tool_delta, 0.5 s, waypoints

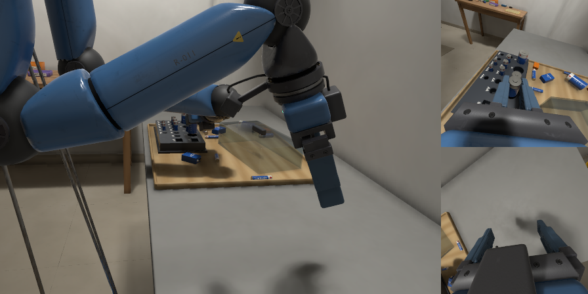R 152 183 446, 41 91 8, -7 12 -99, 94. L -59 258 990, -35 42 83, 92 0 39, 24. Base. Camera 1121, 2 32 95, 100 -7 0

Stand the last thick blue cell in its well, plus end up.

R500500500 L491499503500500500476 B501499500
